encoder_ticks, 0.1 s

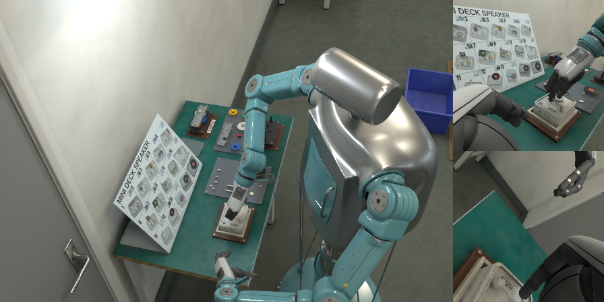R joints 37 49 -80 118 10 -51 30, 365 -145 879, 20 -17 -97, 64 77 0, 8, tips 15 30 125, 15 62 126, 7 44 74. L joints 37 22 -37 67 94 -82 -28, 398 85 938, -64 -37 -67, -50 86 0, 96, tips 15 12 123, 21 -106 124, 4 -106 125. Torso joints 428. Base. Camera 556 856 2367, -12 -65 -75, -97 25 -6
2464,2605,1138,3392,2162,1473,2393,8,15,30,125,15,62,126,7,44,74,2465,2301,1622,2805,3116,1120,1725,96,15,12,123,21,-106,124,4,-106,125,428,0,0,2048

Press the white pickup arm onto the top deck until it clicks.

2469,2610,1141,3403,2170,1466,2391,7,15,31,125,15,62,126,7,44,74,2465,2301,1622,2805,3116,1120,1725,96,15,12,123,21,-106,124,4,-106,125,428,0,0,2048
